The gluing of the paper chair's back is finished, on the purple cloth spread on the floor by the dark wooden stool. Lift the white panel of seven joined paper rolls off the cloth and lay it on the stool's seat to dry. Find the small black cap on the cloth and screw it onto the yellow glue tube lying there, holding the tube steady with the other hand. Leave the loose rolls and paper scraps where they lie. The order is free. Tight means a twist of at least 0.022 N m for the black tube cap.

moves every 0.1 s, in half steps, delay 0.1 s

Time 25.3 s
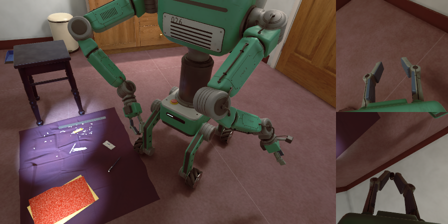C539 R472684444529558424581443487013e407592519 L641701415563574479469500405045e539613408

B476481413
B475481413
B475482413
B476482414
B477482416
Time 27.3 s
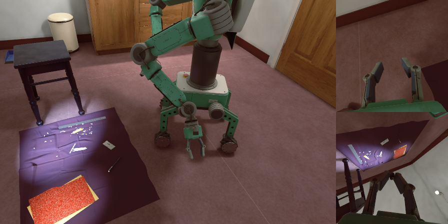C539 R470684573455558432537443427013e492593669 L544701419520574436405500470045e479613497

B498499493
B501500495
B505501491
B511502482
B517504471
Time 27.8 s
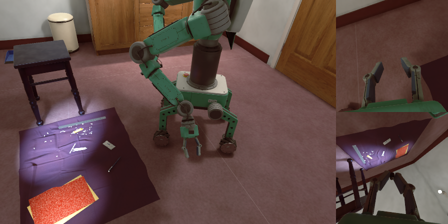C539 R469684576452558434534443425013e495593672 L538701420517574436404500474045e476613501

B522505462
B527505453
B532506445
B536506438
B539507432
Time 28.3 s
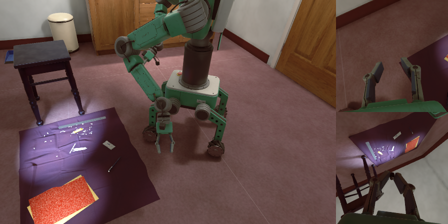C539 R460684593441558444520443420013e503592682 L499701426506575434400500492045e452613517

B541507427
B544507423
B546507420
B547508418
B547508417
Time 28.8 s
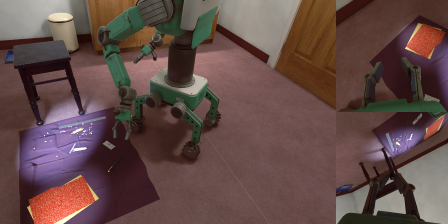C539 R452684621428558463496443418013e519592695 L442701450487575435402500520045e423613550

B547508417
B546507419
B544507423
B542507427
B539507432
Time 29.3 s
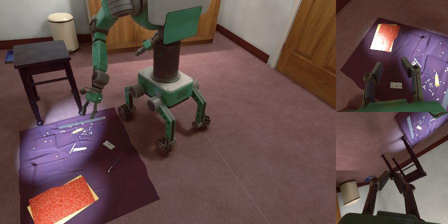C539 R452684648420558483475443422013e534592701 L398701486470575441411500545045e407613584

B535506438
B531506446
B526505454
B522504462
B516503471
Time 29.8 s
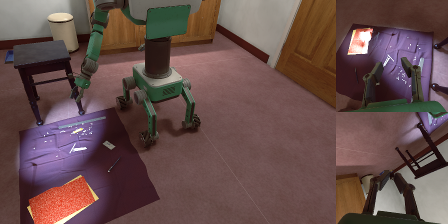C539 R458684670419558501458443429013e551593704 L370701524458575449423500564045e400613621

B511502480
B505501490
hold
hold
hold
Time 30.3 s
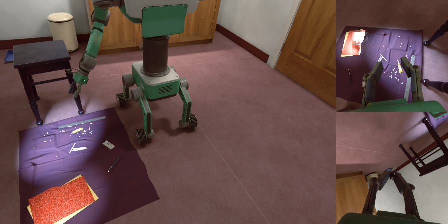C539 R460684673419558504456443431013e554593704 L366701531456575450425500566045e400613627

hold
L496518499505500495500
L491542496513498489500
L487568495521498483500
L483586494526498480500
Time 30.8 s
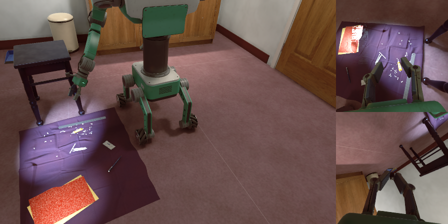C539 R460684673419558504456443431013e554592704 L364709530462581456425500566045e390615621

L481598493529498476500
L481602495530498472500
L481604495532498473500
L481604495531498475500
L483604494526498478500
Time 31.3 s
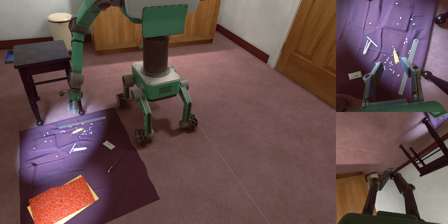C539 R459684673419558504456443431013e554592704 L359738529482596479423500564045e366622595

L483604494521498481500
L485600492516498485500
L487590493510500492500
L493568496
L496544499
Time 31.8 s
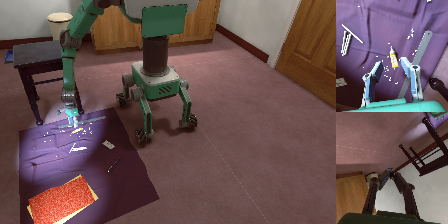C539 R459684673419558504456443431013e554592704 L356763526493599491423501563045e366634569

L498522501502500500500
hold
hold
L502496500
L502500500500500500485
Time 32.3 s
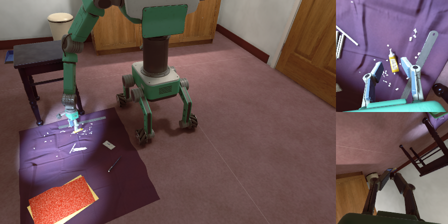C539 R459684673419558504456443431013e554593704 L355766527493599492423500563045e368636566

L500514500
L498530500
L498534500
L498528500
L498522500
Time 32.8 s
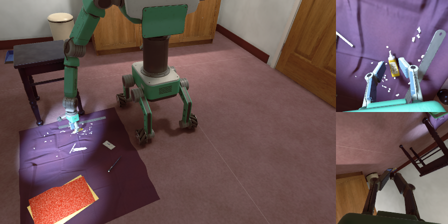C539 R459684673419558504456443431013e554593704 L355774527494599492423501563030e373641559

L499520498
L499510498
hold
hold
L500496500502502500488
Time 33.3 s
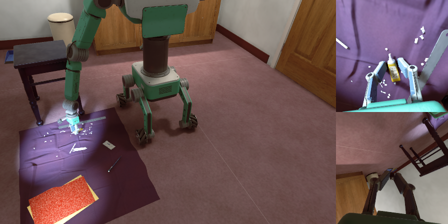C539 R459684673419558504456443431013e554593704 L355777526494599492422500563030e377644554

hold
hold
hold
hold
hold
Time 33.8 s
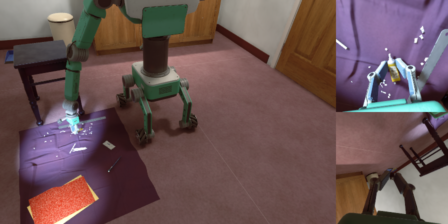C539 R459684673419558504456443431013e554593704 L355777526493599492423500564020e377644554

hold
L500498500500500500497
hold
hold
hold
hold
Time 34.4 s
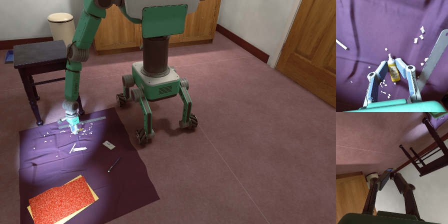C539 R459684673419558504456443431013e554593704 L354777526494599492423500564020e378644554

L500476500
L502452500500498500500e437456544
L504426507500496500500e422438565
L514410512499492498500
L527404525498480491500
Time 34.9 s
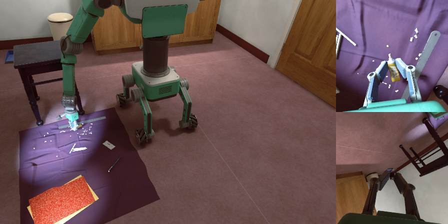C539 R459684673419558504456443431013e554593704 L356763527494599492421500561020e363632566

L540404537497470487500
L546408545498466485500
L548410547498464485500
L548410547498464483500
L550410548498464483500
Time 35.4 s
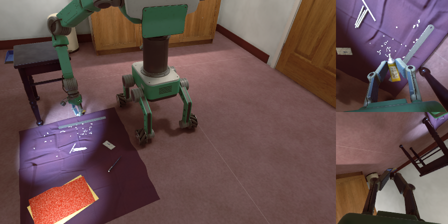C539 R459684673419558504456443431013e554593704 L367739538509599490407512535020e348610578

L550410548498464483500
R502498500504498501500 L548412547498464485500
R502496500523484500500 L548412547498462485500
R500496498544468497500 L548412547498462483500
R499496498563456497500 L547418551498464483500
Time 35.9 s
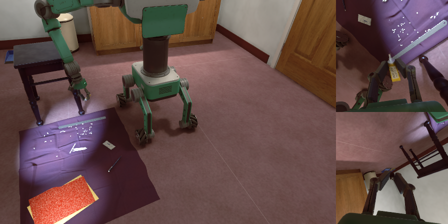C539 R459684673419558504464455418013e550590705 L380716551525597494403525503020e338587576

R500498498573448496500 L546422555498464483500
R502498500577446497500e432462501 L545428557498464483500
R502496500575446496500 L545434557498464483500
R502498500573448496500 L546440561498464485500
R500498500573448496500 L545446565500464484500
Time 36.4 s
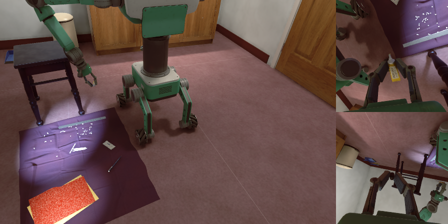C539 R460684673419558504510521403013e532580705 L392698566539592503412538472020e334572571

R500498500575448496500 L544452569500464484500
R500496500577446497500 L544458571500466484500
R500498500569450497500 L543464575500466484500
R500498500556460498500 L543470577500466484500
R502498499533478498500 L542474581501464482500
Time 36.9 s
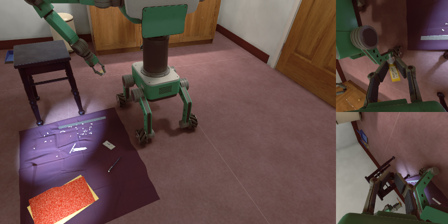C539 R459684673418558503548570447013e513573699 L403689585549585516432550447020e333570567

L543480585501464482500
L542486587502466482500
R500498500 L542492589502466484500
R500496500500500500500 L539500590502466484500
L538506594502464482500
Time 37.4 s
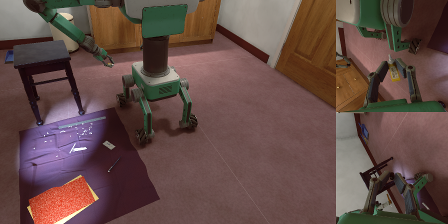C539 R459684674419558504550572452013e511572698 L414686609554577533460558429020e334580567

L539512599502464482500
L539516600502466482500
L538518602504466483500
L536520602504464483500
L538520602502464484500
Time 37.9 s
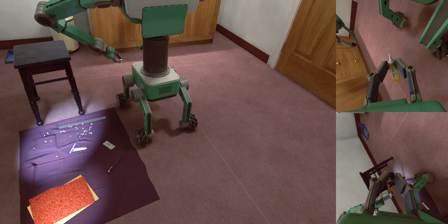C539 R459684673419558504550572452013e511572698 L424691636553567552494564423020e341601571

L538520602502466484500e550588515
L538520602504466484500e559590513
L537522598504464484500e564586516
L541518599504466484500e568580523
L545512590502468484500
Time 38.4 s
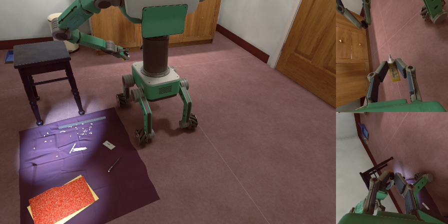C539 R460684673419558504550572452013e511572698 L434696663544559568527563427020e356622577

L549496566501476488500
L552482540501484494500
L549476519
L538478505
L522484502
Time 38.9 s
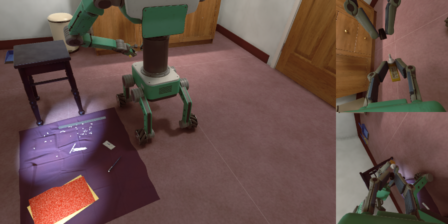C539 R459684674419558504550572452013e511572698 L446693673539556573540561432020e366629583

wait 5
R502498499
hold
hold
hold
L505492497
L509488496
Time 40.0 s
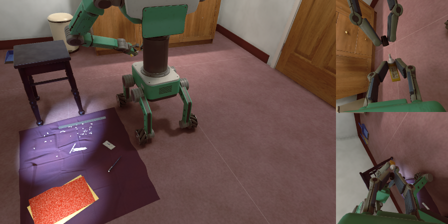C539 R460684673419558504550572452013e511572698 L447693673539556573540561432020e366629583

L511486497
L511484497
L511484497
L511486497
L511488499
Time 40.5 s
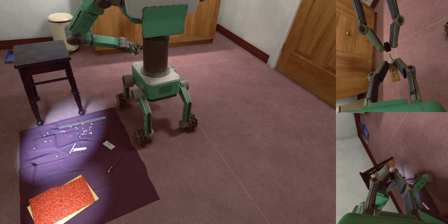C539 R460684673419558504550572452013e511572698 L450689672539556573540561432020e366629584

L508490500
L508492500
L509494498
L504494499
hold
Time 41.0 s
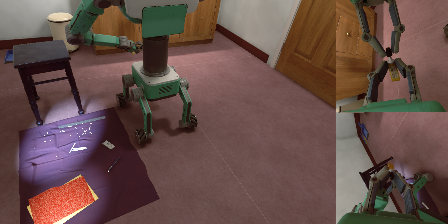C539 R460684673419558504550572452013e511572698 L452688672539556573540561432020e367629585

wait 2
L502498499
L502496499
L504496499
L504494499
L504494499
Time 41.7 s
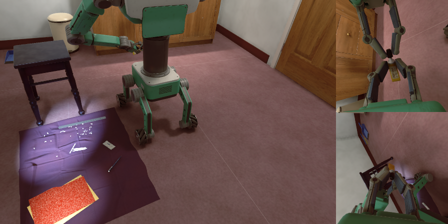C539 R460684673419558504550572452013e511572698 L452687672539556573540561432020e367629585

L504494499
L504496501
L504498501
L502498499
L503496497
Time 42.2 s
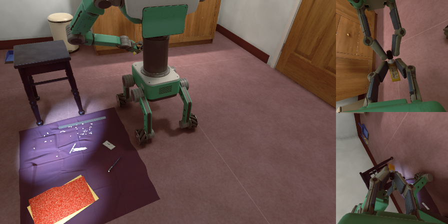C539 R460684673419558504550572452013e511572698 L453687672539556573540561432020e367629586

L500494498
L498494500
L500496502
hold
hold
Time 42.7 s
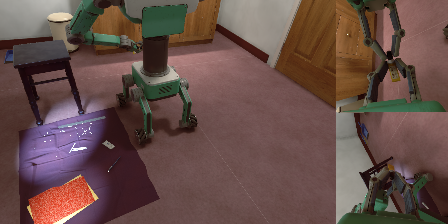C539 R460684673419558504550572452013e511572698 L453687672539556573540561432020e367629586

L502496499
hold
L504496499
hold
hold
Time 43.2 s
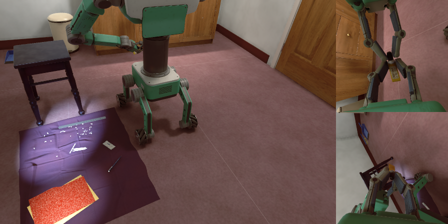C539 R460684673419558504550572452013e511572698 L453687672539556573540561432020e367629586

hold
R500498500479516501500
R500498500454532503500
R500498500435546504500e570526526
R500498500425554504500
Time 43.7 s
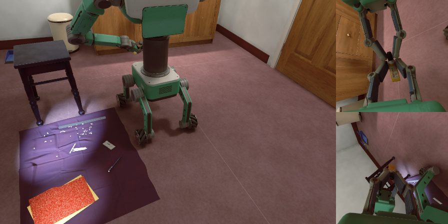C539 R460684673419558504536555425013e520575702 L453687672539556573540561432020e367629586

R500498500417560504500
R500498500412562505500
R500498498410564504500e592546511
R500498498412564505500
R498498500412564505500
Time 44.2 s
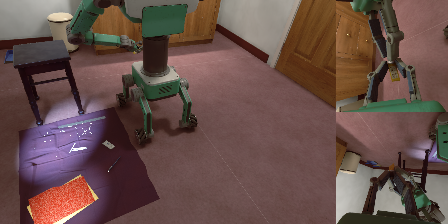C539 R460684673419558504482481404013e543585705 L454687672539556573540561432020e367629586

R498498500410564506500
R500498500412564507500
R500498500412562505500e571552481
R500498500412562505500
R500498500412564505500e549544477
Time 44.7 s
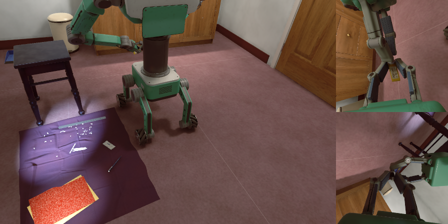C539 R460684674419558503443423471013e562598702 L454687672539556573540561432020e367629586

R500498498410564504500e524522487 L500496498
R499498498412564505500e503506497
R498498500412564505500e500504498
R498498500410564504500e500502500
R500498500410564504500e498500501
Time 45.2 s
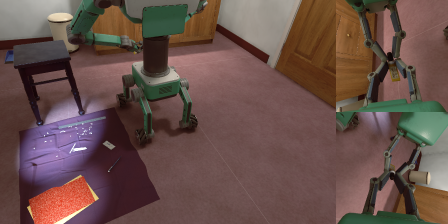C539 R460684673419558504458437566013e565601700 L454687672539556573540561432019e367629586

R498498500410564504500e500502500
R499498498415562503500e498500500
R499496498419558502500e498500500
R500496500429550503500e496498501
R500498500443540504505e496500501
